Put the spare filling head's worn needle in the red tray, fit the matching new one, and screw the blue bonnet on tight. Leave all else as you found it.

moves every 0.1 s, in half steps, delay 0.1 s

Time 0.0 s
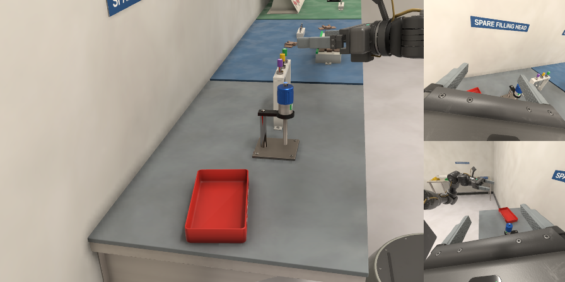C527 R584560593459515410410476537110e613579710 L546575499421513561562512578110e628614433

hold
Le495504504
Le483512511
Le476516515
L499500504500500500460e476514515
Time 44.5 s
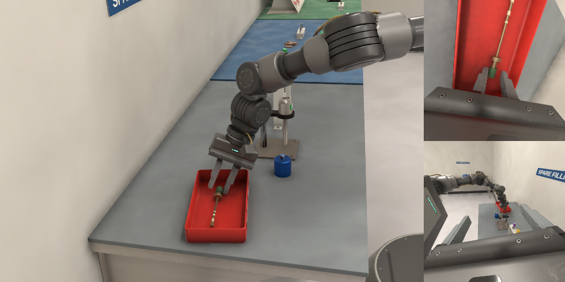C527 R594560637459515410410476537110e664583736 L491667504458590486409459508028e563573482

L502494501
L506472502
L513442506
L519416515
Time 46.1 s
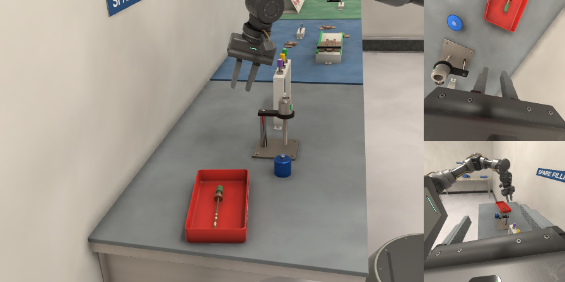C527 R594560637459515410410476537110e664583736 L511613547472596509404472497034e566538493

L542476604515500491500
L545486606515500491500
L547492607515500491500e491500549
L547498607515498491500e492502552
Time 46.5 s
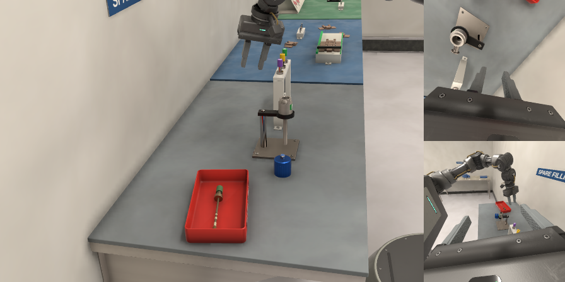C527 R594560637459515410410476537110e664583736 L521608569478596519402479493036e565538504

L546502605515498491500e491508549
L546504605515500491500
L545504603514500493500
L546504605514498493500
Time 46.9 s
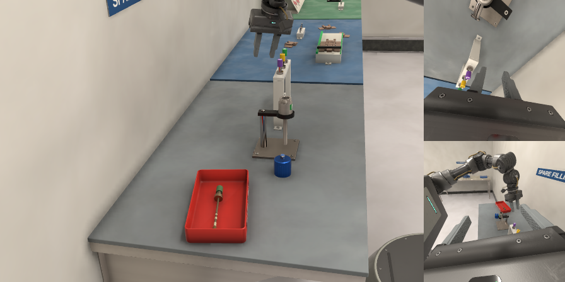C527 R594560637459515410410476537110e664583736 L530609589484595528401486491036e563539513

L548504606515498491500
L546504605515498491500
L546502605514500493500e502512566
L544502601513500492500e507510567
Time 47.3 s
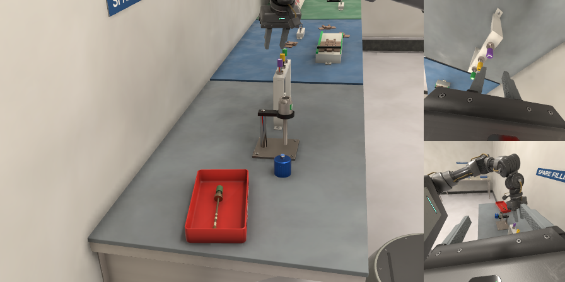C527 R594560637459515410410476537110e664583736 L540610612489592538401493488036e562544526

L540500593512500493500
L530502570511500495500
L519502541507498497500
L510500518
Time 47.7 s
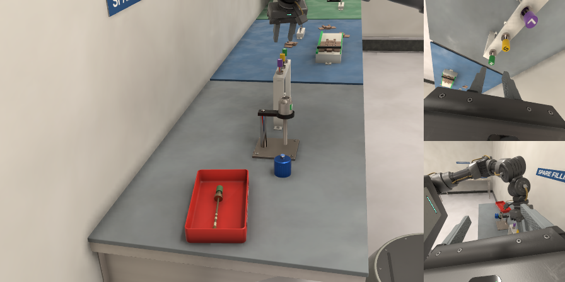C527 R594560638459515410410476537110e664583736 L549610632494589545401499488036e564547540

L502498504503500499500
hold
hold
L500526500500500500492
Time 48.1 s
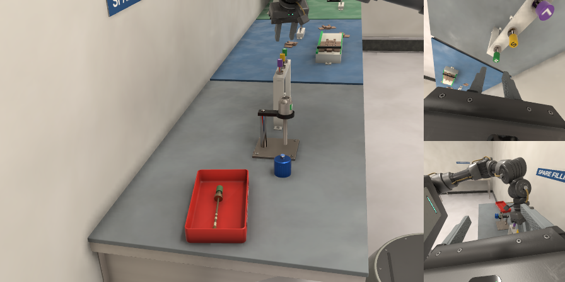C527 R594560637459515410410476537110e664583736 L549610633494588547401500487036e564547540

L500550500
L501558498
L499548497
L499530497
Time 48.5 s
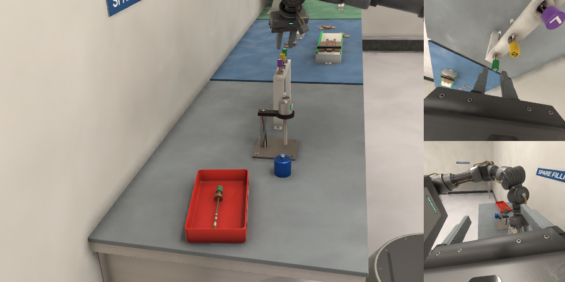C527 R594560637459515410410476537110e664583736 L549620633494588546401500487028e562554540

L500510500
hold
L500498500500500500472
hold
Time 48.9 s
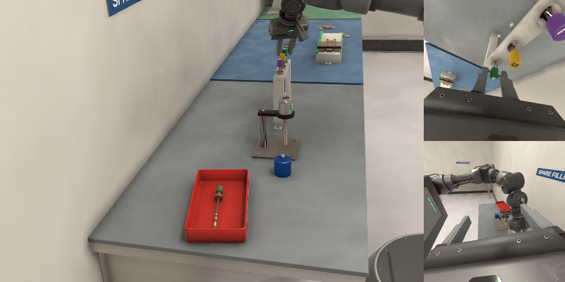C527 R594560637459515410410476537110e664583736 L549622633494588547401500487028e562555540

hold
hold
hold
hold
L501478498
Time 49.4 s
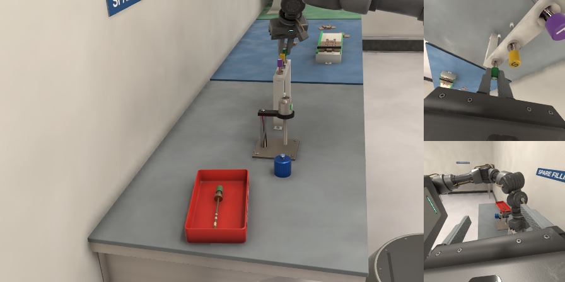C527 R594560637459515410410476537110e664583736 L549622633494588547401500487015e562555540

L501452498e508464498
L500426500e514446500
L502408501
L503398499
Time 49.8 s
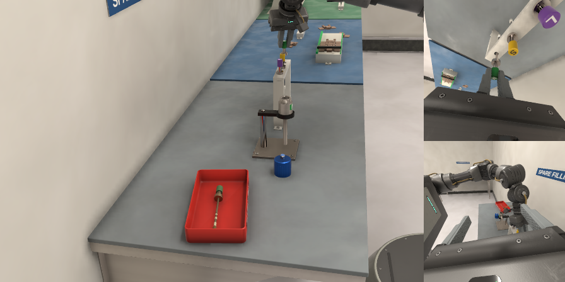C527 R594560637459515410410476537110e664583736 L549611633494588547401500487015e564545540

L501390498
L506394487
L514408471
L523446436e504464436
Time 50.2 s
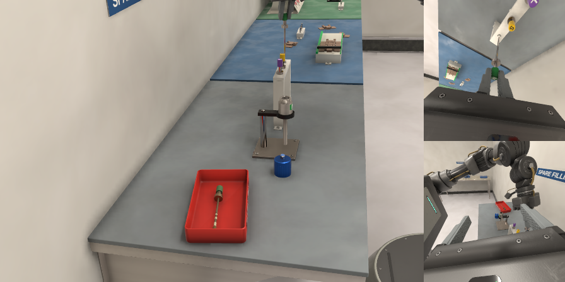C527 R594560638459515410410476537110e664583736 L550588632494588547401500487015e569533538

L524486406e488488401
L506504389
L486508386
L478510388
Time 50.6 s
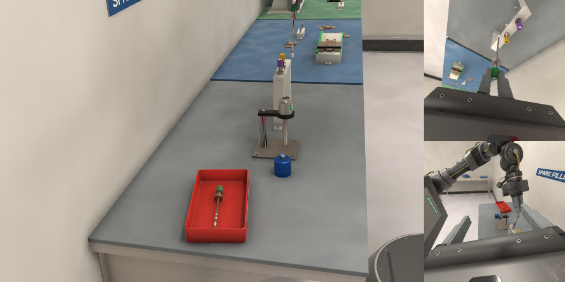C527 R594560637459515410410476537110e665583736 L553584615493588547401499487015e567531522

L475510388
L475508388
L474506390e516510403
L474506390
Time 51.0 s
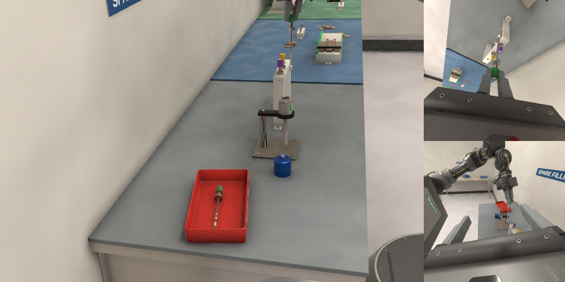C527 R594560638459515410410476537110e664583736 L548586591494588547401500487015e566536499

L475506393
L478510406e523514424
L482516426e527500441
L486518445e521500457
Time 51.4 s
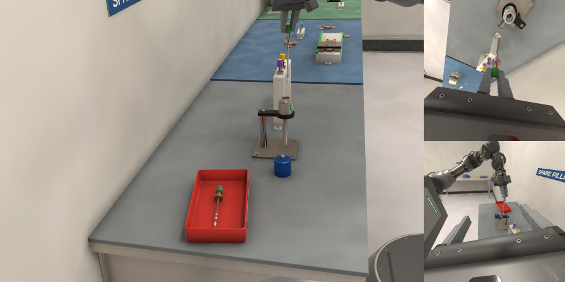C527 R594560637459515410410476537110e664583736 L542587569494588547401500487015e571538481

L490518460
L495512478
hold
hold
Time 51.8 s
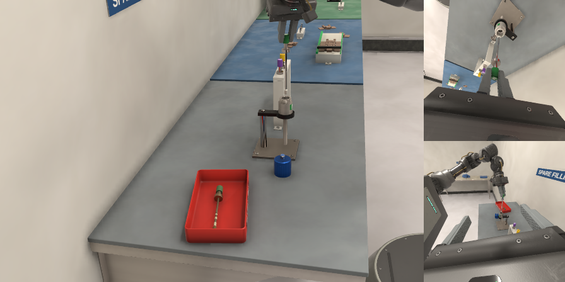C527 R594560637459515410410476537110e664583736 L540591560494588547401500487015e574539473

hold
hold
L498520499
L498540499
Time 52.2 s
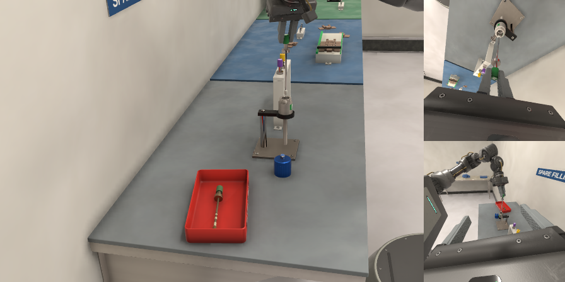C527 R594560637459515410410476537110e664583736 L540591560494588547401500487015e574539473

L500550500
L500552500
L500566500
L500578500
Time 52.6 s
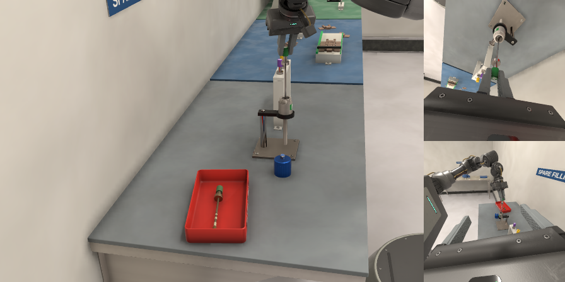C527 R594560637459515410410476537110e664583736 L540603560494588547401500487015e572548472

L500584500e491542492
L501580498
L501560498
L500538500
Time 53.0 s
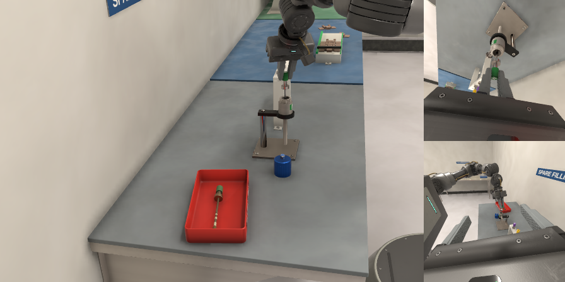C527 R594560637459515410410476537110e664583736 L540618560494588547401500487015e570554471

L500526500
L502524501
L500526500
L500522500
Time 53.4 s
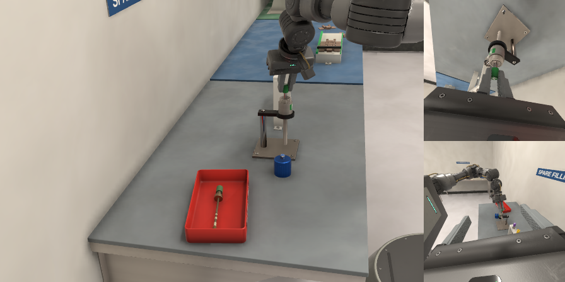C527 R594560637459515410410476537110e664583736 L540626560494588547401500487015e569560471

L500514500
hold
hold
hold
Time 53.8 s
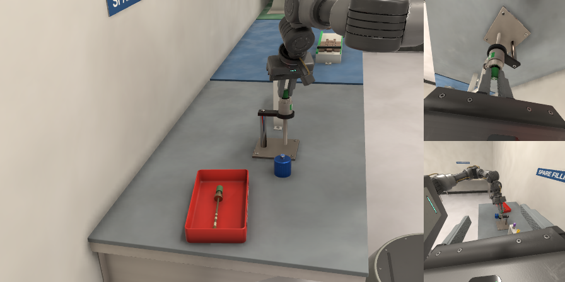C527 R594560637459515410410476537110e664583736 L540628560494588547401500487015e569561471

L500502500500500500516
hold
hold
hold
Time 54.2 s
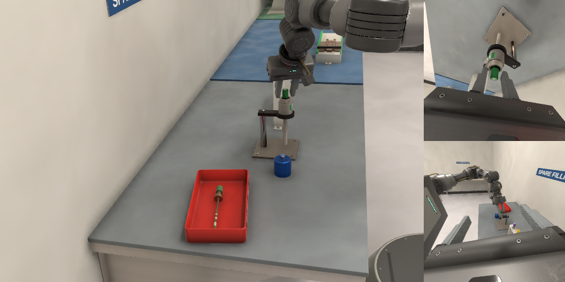C527 R594560637459515410410476537110e664583736 L540629560494588547401500487031e569561471

L499494497
L501474484
L501456465497500501533
L495460435491500499500
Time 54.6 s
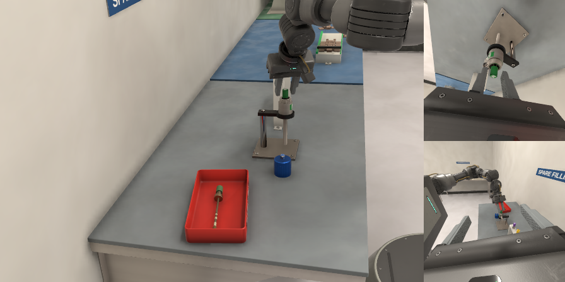C527 R594560637459515410410476537110e664583736 L540625557494588547401500487031e570560470

L485480406481500497500e524466475
L478508392472500496500e516470487
L475532395469500496520e504484501
L480564417467500495500e489500517
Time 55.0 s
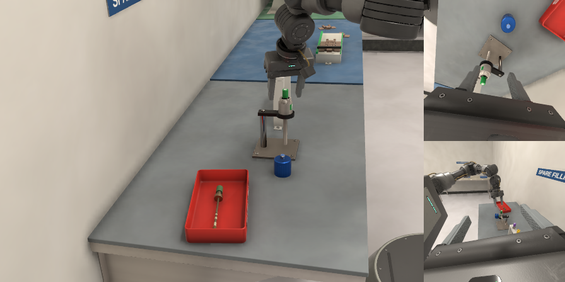C527 R594560637459515410410476537110e664583736 L536624535496595530401500487066e574553465

L488592442466500494500e475502538
L496608466467500495500e464514555
L497604483471500497500
L500584493477500499500
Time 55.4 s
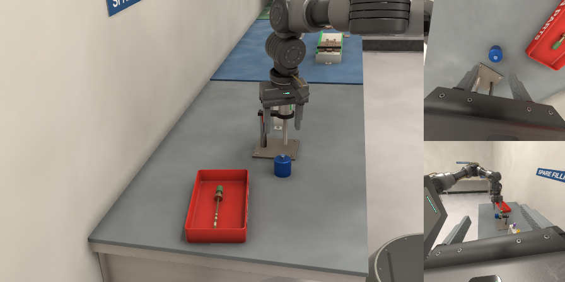C527 R594560637459515410410476537110e665583736 L534645527499600508401500487066e568557474

L501558496484500499500
L501530498
L501508498497500501500
hold
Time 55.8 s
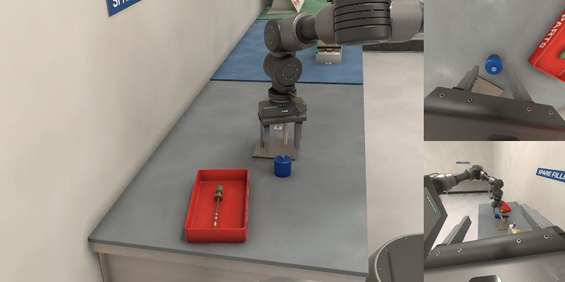C527 R594560637459515410410476537110e665583736 L534653526500600500401500487066e565560479

hold
L501520503500500500490
L499540502
L500554500
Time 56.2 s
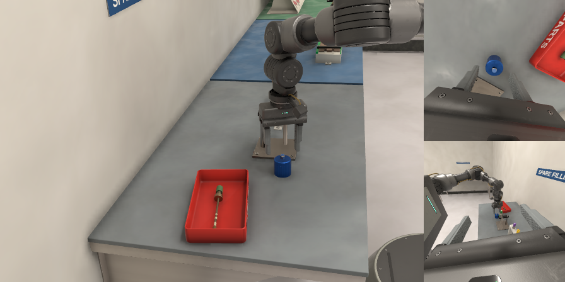C527 R594560637459515410410476537110e665583736 L534657526500600500401500487056e564563480

L499556497
L501550498
L500538500e496516507
L500520500
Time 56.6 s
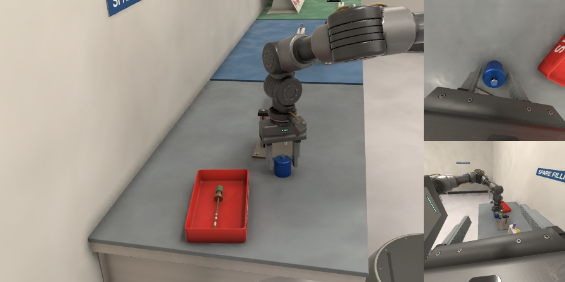C527 R594560637459515410410476537110e665582736 L534668526500600500401500487056e563569481

L500506500
hold
L502500501500500500460
L502500501500500500460
L500500500500500500460
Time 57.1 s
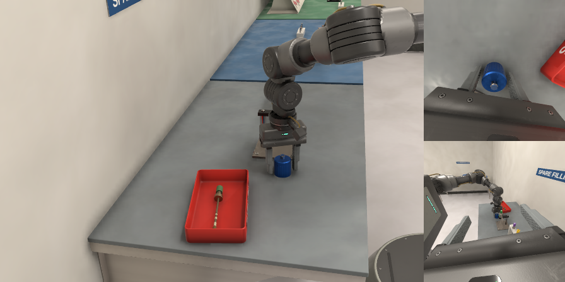C527 R594560637459515410410476537110e665582736 L534669526500600500401500487056e563569481

L500498500500500500460
L500498500500500500490
L500498500500500500490
L500500500500500500490
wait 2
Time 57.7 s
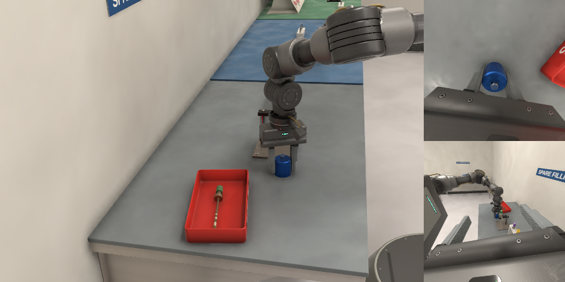C527 R594560637459515410410476537110e665582736 L534669526500600500401500487043e563569481

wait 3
L500472500
L500444500
L500416500
L503402499
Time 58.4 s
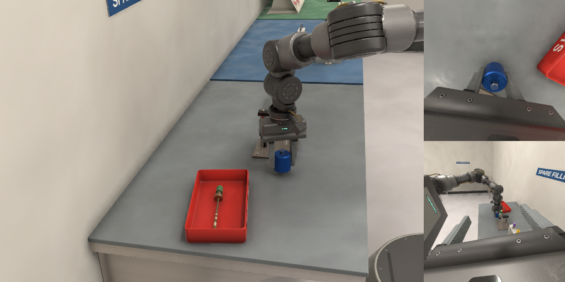C527 R594560637459515410410476537110e665582736 L534661526500600500401500487043e564563480

L500394500e515430495
L500392500e519418500
L501392503e522414507
L503394509e525412514
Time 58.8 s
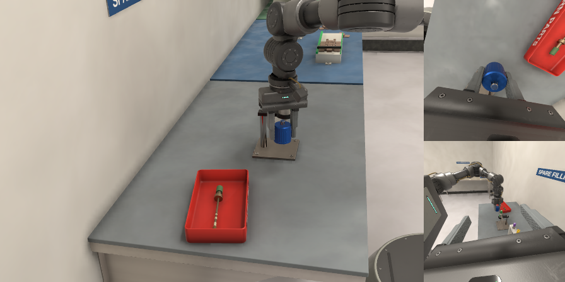C527 R594560637459515410410476537110e664583736 L534638526500600500401500487043e568547479

L506402528e518424526
L509414552e514430545
L513442575e504442563
L516464592e493464572
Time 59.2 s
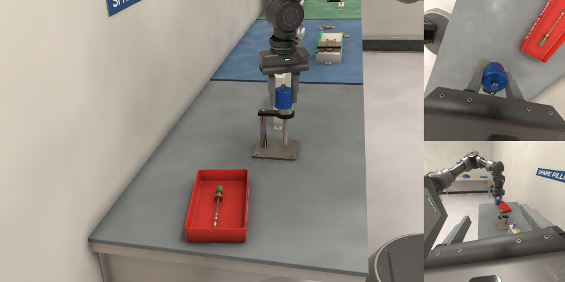C527 R594560637459515410410476537110e664583736 L536619534500600500401500487043e571532488

L518484600e487482575
L517496598e485494574
L512516573e484508557
L508534543e484522532
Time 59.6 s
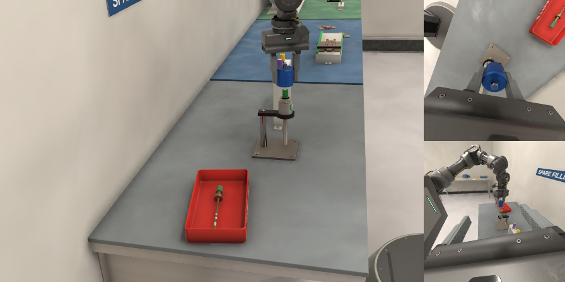C527 R594560637459515410410476537110e664583736 L539615552500600499401500487043e569529501

L502544518e484528513
L501546506e486528503
L501538498e491520499
L501526498
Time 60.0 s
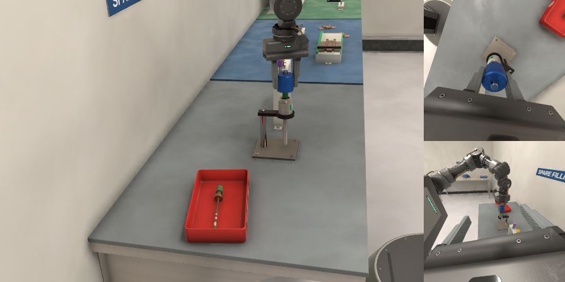C527 R594560637459515410410476537110e664583736 L540625558500600500401500487043e565536506

L500518500
L500516500
L500510500
hold
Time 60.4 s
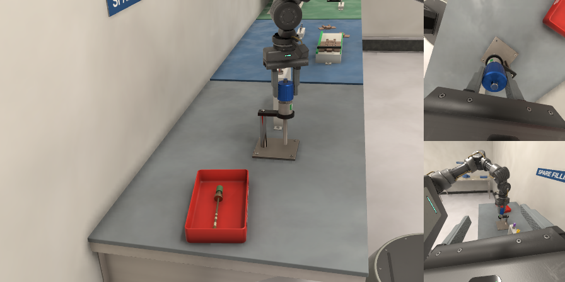C527 R594560637459515410410476537110e664583736 L540629558500600500401500487043e564538506

hold
hold
L500502500500546500500
L500502500500592500500
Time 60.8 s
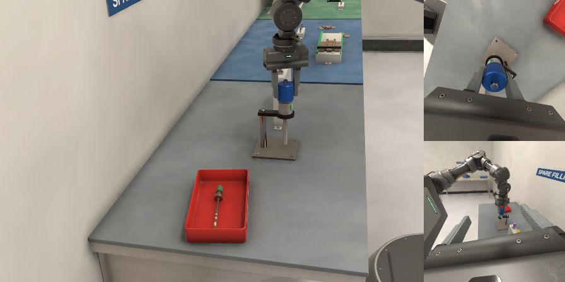C527 R594560637459515410410476537110e664583736 L540629558500600500400500500043e565537506

L500502500500612500500e507482507
L500502500500614500500
L500502500500612500500
L500502500500612500500
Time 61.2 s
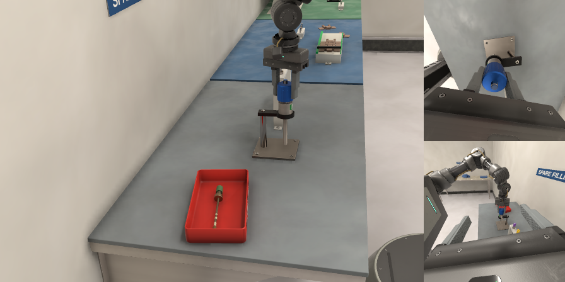C527 R594560637459515410410476537110e664583736 L540629558500600500432500574043e566534507

L500502500500612500500e501496503
L500502500500612500500
L500502500500612500500e498506499
L500502500500612500500
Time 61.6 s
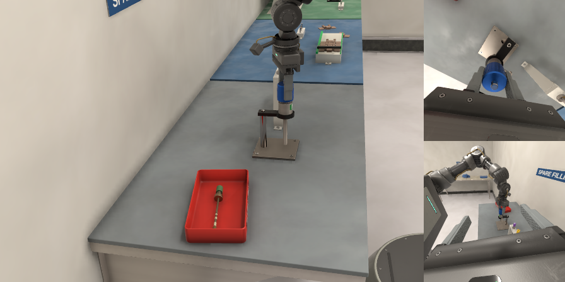C527 R594560637459515410410476537110e665583736 L540629558500600500498500600043e566533508

L499502502500612500500e497506501
L499502502500614500500
L499502502500614500500e497504501
L499502502500614500500
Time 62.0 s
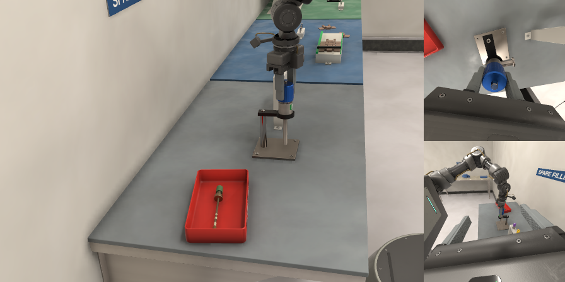C527 R594560637459515410410476537110e664583736 L540629558500600500580500560043e566533508

L499502502500612500500
L499502502499612502500e498506499
L499502502499612502500
L499502502500612500500e497506498
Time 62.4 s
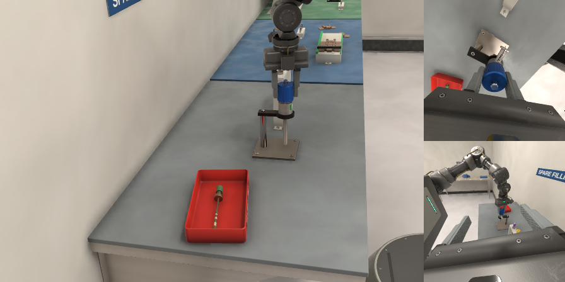C527 R594560637459515410410476537110e664583736 L540629558500600500598500481043e566533508

L499502502500612500500
L499502502500612500500
L500502500500612500500
L500502500500598500510
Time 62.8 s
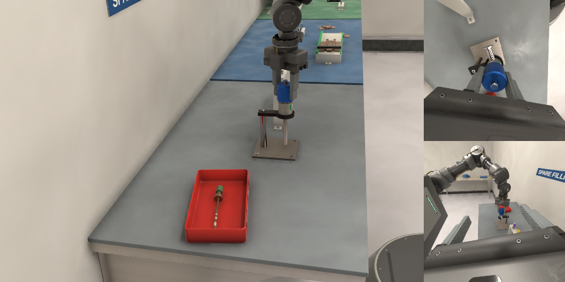C527 R594560637459515410410476537110e665583736 L540629558500600500553500415043e567531509

L500502500500520500509
L500500500500438500500
L500498500500396500500
L500498500500386500500
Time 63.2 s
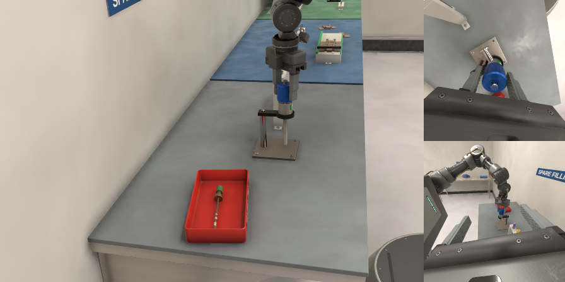C527 R594560637459515410410476537110e665583736 L540629558500600500571500430052e566533508

L500498500500386500500
L500500500500388500500
L500500500499388502500
L500500500500388500500
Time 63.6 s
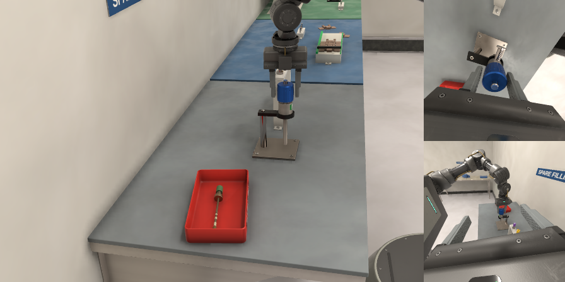C527 R594560637459515410410476537110e665583736 L540629558500600500600500495052e565537506

L500500500500388500500e496514492
L500500500500388500500
L500500500500388500500e498508496
L500500500500388500500e502496501
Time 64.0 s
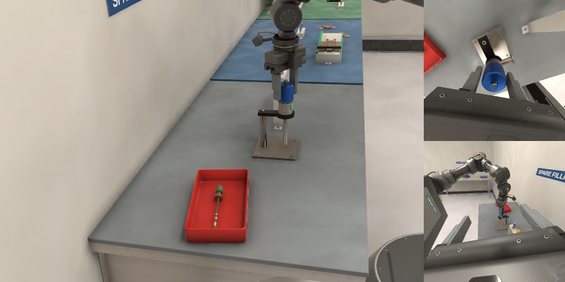C527 R594560637459515410410476537110e664583736 L540629558500600500563500578052e563541505

L501500498500388500500
L500498500500386500500e498504499
L500500500500386500500e502496501
L500500500500388500500
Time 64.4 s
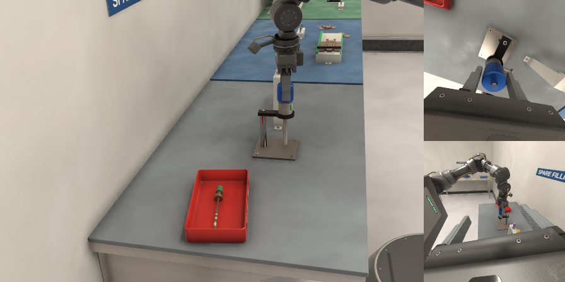C527 R594560637459515410410476537110e664583736 L540629558500600500485500599052e563540505

L502500501500388500500e500498500
L500500500500388500500e502494501
L501500498500386500500
L500500500500388500500e500502500
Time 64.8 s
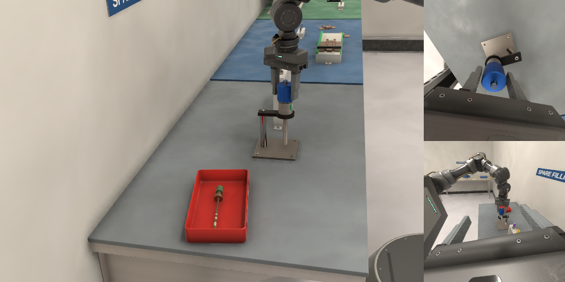C527 R594560637459515410410476537110e664583736 L540629558500600500417500555052e563541504

L498500499500388500500e502496501
L500500500500388500500
L502498501500388500500e501496498
L501500498501386498500e502494501
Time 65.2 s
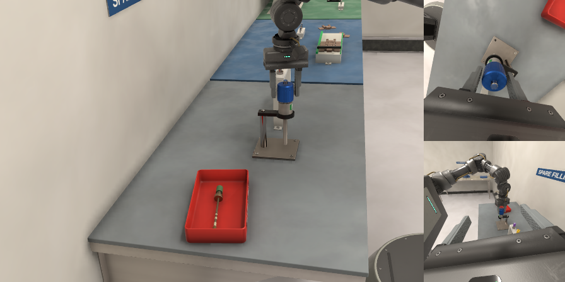C527 R594560637459515410410476537110e664583736 L540629558500600500403500476052e563541505

L501500498500386500500
L500500500500386500500e500500500
L500500500500388500500e502496501
L500500500500402500460
